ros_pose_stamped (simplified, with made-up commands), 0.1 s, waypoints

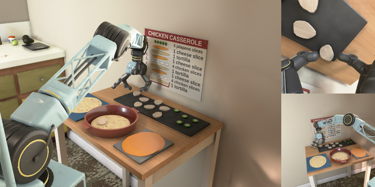R 954 169 901, -2 3 -100, -25 97 4, 47, tips 0 -36 158, 30 124 157, 0 34 160, -30 124 157. Base. Camera -273 -534 1496, 80 44 -40, 49 -87 2
pose: {position: {x: 0.9543, y: 0.1687, z: 0.9012}, orientation: {x: 0.127, y: -0.992, z: -0.017, w: 0.007}}
gripper: {position: 0.0474}
thumb: {thumb_x: 0.0000, thumb_y: -0.0362, thumb_z: 0.1578}
index: {index_x: 0.0303, index_y: 0.1241, index_z: 0.1571}
middle: {middle_x: 0.0000, middle_y: 0.0344, middle_z: 0.1604}
ring: {ring_x: -0.0303, ring_y: 0.1242, ring_z: 0.1570}
base: {forward: 0.0000, left: 0.0000, turn_left: 0.000}

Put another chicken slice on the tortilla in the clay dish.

pose: {position: {x: 0.9633, y: 0.1687, z: 0.8927}, orientation: {x: 0.131, y: -0.991, z: -0.024, w: 0.001}}
gripper: {position: 0.0476}
thumb: {thumb_x: 0.0000, thumb_y: -0.0358, thumb_z: 0.1579}
index: {index_x: 0.0303, index_y: 0.1244, index_z: 0.1568}
middle: {middle_x: 0.0000, middle_y: 0.0346, middle_z: 0.1603}
ring: {ring_x: -0.0303, ring_y: 0.1244, ring_z: 0.1568}
base: {forward: -0.0007, left: 0.0000, turn_left: 0.000}
